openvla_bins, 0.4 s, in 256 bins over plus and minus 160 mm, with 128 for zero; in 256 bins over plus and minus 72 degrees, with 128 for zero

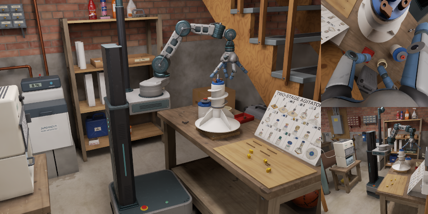R 440 -197 1771, 6 95 31, -31 -28 91, 33, tips 0 -26 157, 124 0 138, 0 26 158, -124 0 138. Base. Camera 712, -5 -95 -31

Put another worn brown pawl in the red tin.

88 99 72 128 111 122 51 128 128 128 128 128 128 128 128 128 128 128 128 128 128 128
